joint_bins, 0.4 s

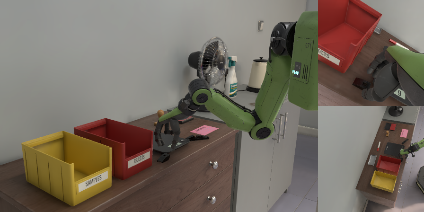R joints -2 23 130 -99 52, 429 -282 65, 6 10 -99, 72 -69 -3, 36, tips 15 22 124, 24 73 125, 6 72 125, -10 40 66. Torso joints 690. Camera 589 785 484, -12 -96 -25, -99 12 1

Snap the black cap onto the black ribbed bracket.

127 128 127 129 128 96 128 128 128 128 128 128 128 128 128 128 128 128 124
